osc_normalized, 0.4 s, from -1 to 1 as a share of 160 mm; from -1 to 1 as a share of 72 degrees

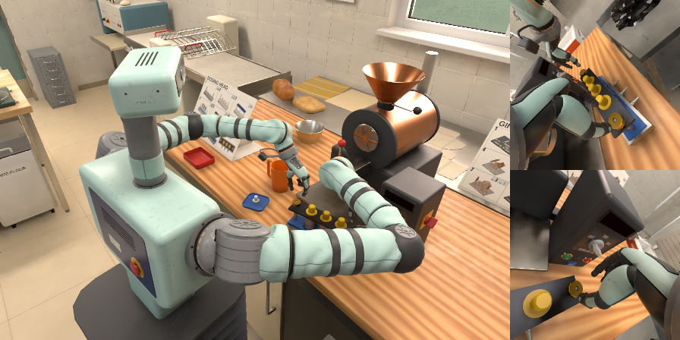R 503 -252 165, -1 0 -100, 67 -74 0, 22, tips 13 16 104, 13 63 105, 5 36 63. L 477 -33 172, -1 0 -100, -7 100 0, 21, tips 12 -16 104, 13 -63 106, 5 -36 63. Base. Camera -247 -559 870, 58 58 -57, 70 -71 -1

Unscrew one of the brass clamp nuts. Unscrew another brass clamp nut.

[0.000, 0.000, 0.000, 0.000, 0.000, 0.000, 0.47, 0.000, 0.000, 0.000, 0.000, 0.000, 0.000, 0.000, 0.000, 0.000, -0.001, 0.002, -0.024, -0.001, -0.003, -0.018, 0.49, 0.000, 0.000, 0.000, 0.000, 0.000, 0.000, 0.000, 0.000, 0.000, 0.000, 0.000, 0.000]
